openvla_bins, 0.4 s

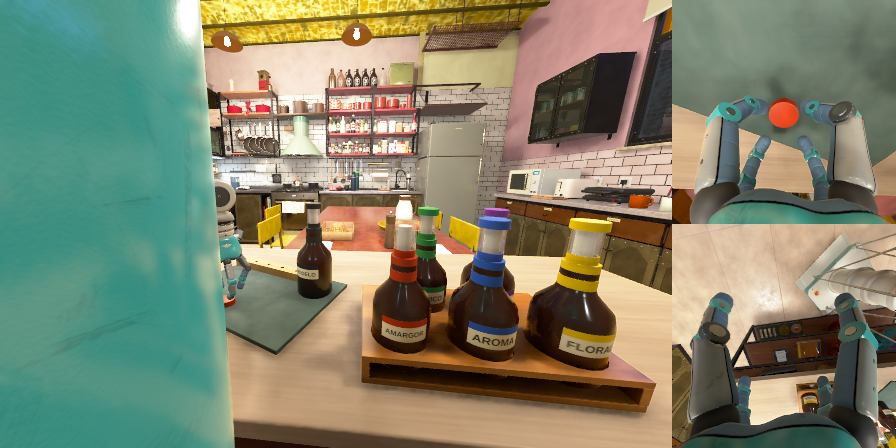R 350 37 -226, 0 98 20, -51 -17 84, 126, tips 0 -73 123, 72 0 123, 0 72 123, -72 0 123. L -254 150 515, 0 98 20, 73 -14 67, 51, tips 0 32 123, 32 0 123, 0 -32 123, -32 0 123. Base. Head 59 12. Camera 295, 0 -98 -20

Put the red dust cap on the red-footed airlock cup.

128 128 128 128 128 128 255 128 128 128 128 128 128 128 128 128 128 128 128 128 144 132 128 128 128 103 128 128 128 128 128 128 128 128 128 128 128 128 128 128 128 128 128
